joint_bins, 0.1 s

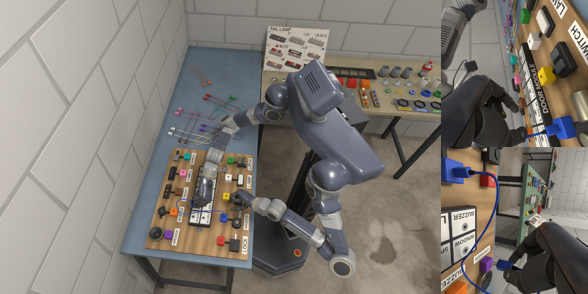R joints 35 47 -78 102 41 -51 -57, 532 11 146, 75 3 -66, -9 100 -5, 1, tips 15 35 125, 16 59 125, 7 45 62, -10 43 56, -22 42 51. L joints 91 46 -128 131 33 -36 -57, 367 55 122, 74 -11 -66, 8 99 -8, 13, tips 15 -28 125, 16 -67 126, 6 -44 74, -10 -40 66, -22 -39 60. Torso joints 648. Base. Camera 584 588 1289, -18 -59 -79, -96 29 0

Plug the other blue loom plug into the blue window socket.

129 125 124 120 133 139 120 0 128 128 128 128 128 128 128 128 128 128 128 128 128 128 128 124 118 132 129 116 120 130 34 128 128 128 128 128 128 128 128 128 128 128 128 128 128 128 128 128 128 128
